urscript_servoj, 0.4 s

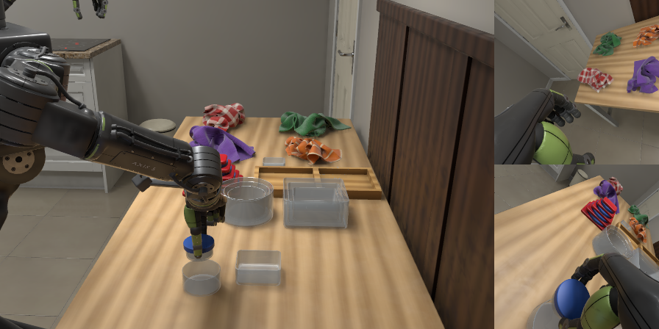R joints 75 117 -104 110 130 -51 -86, 218 -466 83, 0 1 -100, 59 81 1, 55, tips 15 12 124, 24 81 126, 7 82 125, -10 42 56, -22 42 51. L joints 118 75 -69 107 91 -102 32, 396 370 447, 0 0 -100, -100 0 0, 55, tips 15 -12 124, 21 -82 126, 4 -82 125, -12 -83 122, -27 -84 109. Torso joints 429. Base. Camera -258 -1211 591, 58 72 -37, 78 -63 0
servoj([1.3071, 2.0457, -1.8138, 1.9273, 2.2750, -0.8870, -1.4953]) # right
rq_move(109) # right
set_thumb([0.015, 0.012, 0.124]) # right
set_index([0.024, 0.081, 0.126]) # right
set_middle([0.007, 0.082, 0.125]) # right
set_ring([-0.010, 0.042, 0.056]) # right
set_little([-0.022, 0.042, 0.051]) # right
servoj([2.0528, 1.3057, -1.2087, 1.8687, 1.5913, -1.7787, 0.5579]) # left
rq_move(109) # left
set_thumb([0.015, -0.012, 0.124]) # left
set_index([0.021, -0.082, 0.126]) # left
set_middle([0.004, -0.082, 0.125]) # left
set_ring([-0.012, -0.083, 0.122]) # left
set_little([-0.027, -0.084, 0.109]) # left
set_torso([0.429])
set_base([0.000, 0.000, 0.0000])

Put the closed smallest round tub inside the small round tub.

servoj([1.3294, 2.0463, -1.8454, 1.8245, 2.3158, -0.9495, -1.5947]) # right
rq_move(149) # right
set_thumb([0.015, 0.023, 0.124]) # right
set_index([0.023, 0.075, 0.125]) # right
set_middle([0.007, 0.076, 0.124]) # right
set_ring([-0.011, 0.042, 0.056]) # right
set_middle([0.004, -0.081, 0.125]) # left
set_little([-0.028, -0.085, 0.109]) # left
